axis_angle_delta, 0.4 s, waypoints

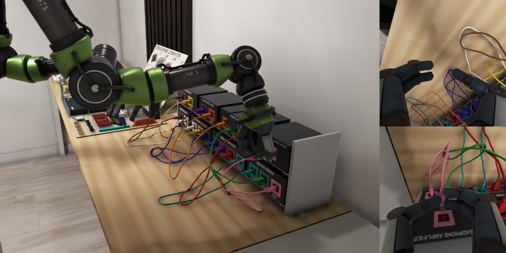R 591 -337 919, 7 9 -99, -6 99 9, 3, tips 0 -11 127, 12 10 131, -12 9 131. L 383 110 896, 2 -2 -100, 87 49 0, 32, tips 0 25 130, 12 -24 131, -12 -24 131. Base. Camera 114 -978 1305, 39 85 -36, 91 -42 0

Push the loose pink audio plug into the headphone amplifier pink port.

right position: 0.4 0.1 0.3; rotation: 0.05 -0.87 0.49 1.7; gripper: 0.0; thumb: 0.0 0.7 -0.3; index: 0.0 -1.0 -0.7; middle: 0.0 -1.0 -0.6
left position: 0.0 0.0 0.0; gripper: 3.1; thumb: 0.0 0.0 0.0; index: 0.0 0.0 0.0; middle: 0.0 0.0 0.0
base: 0.0 0.0 0.0
